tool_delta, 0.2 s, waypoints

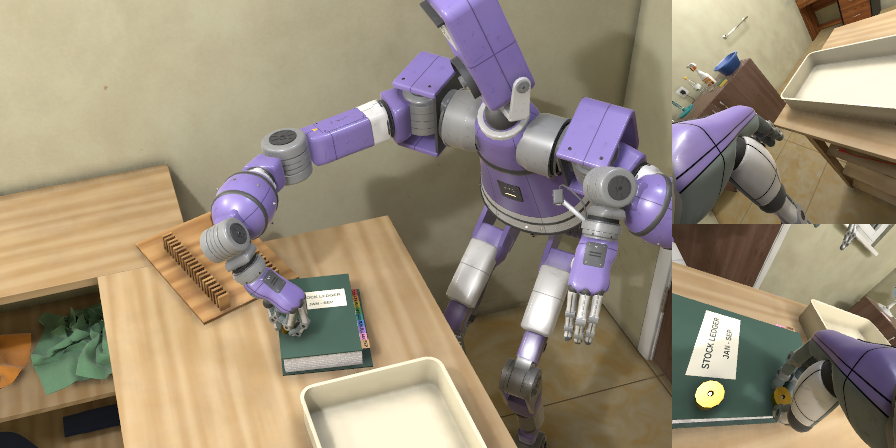R -139 1315 1348, 0 100 0, 93 0 -37, 14, tips 11 30 123, 25 58 125, 5 60 125, -10 43 56. L 371 1173 1218, 0 100 0, 33 0 94, 96, tips 15 12 123, 21 -106 124, 4 -106 125, -13 -107 122. Base. Camera 1378, -2 62 78, 100 4 0

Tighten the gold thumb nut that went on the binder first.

R499500500500499501486t509519493i498492497m500489495r500500500 L500500500 B500500500
